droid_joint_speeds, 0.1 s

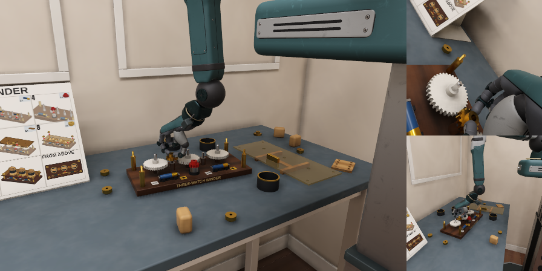R joints -21 72 114 -47 -2, 481 177 60, 6 0 -100, 92 38 6, 5, tips 18 33 106, 19 60 108, 6 45 63. Torso joints 907. Base. Camera -250 527 385, 81 -50 -31, -53 -85 1

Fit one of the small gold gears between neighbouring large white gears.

[0.00, 0.04, -0.04, 0.00, 0.00, 1.00, 0.000, 0.000, 0.000, 0.000, 0.000, 0.000, 0.000, 0.000, 0.000, 0.000, 0.000, 0.000, 0.00]
